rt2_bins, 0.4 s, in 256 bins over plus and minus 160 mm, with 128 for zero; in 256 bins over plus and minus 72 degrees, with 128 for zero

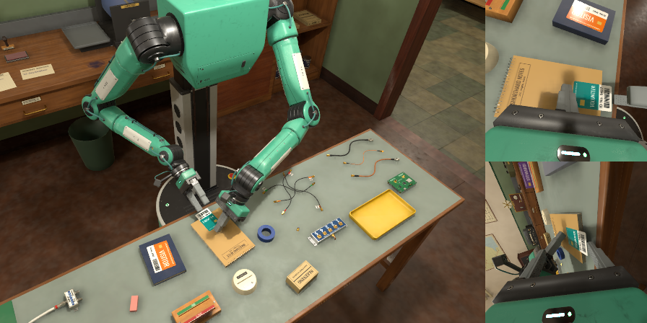R 409 -259 57, 89 10 -45, -45 -5 -89, 85. L 505 -249 26, 7 -59 -80, -100 -10 -1, 0. Camera 1101 -622 1061, -56 43 -71, 55 83 6

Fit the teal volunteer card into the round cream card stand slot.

0 136 128 124 129 128 129 57 128 128 128 128 128 128 255
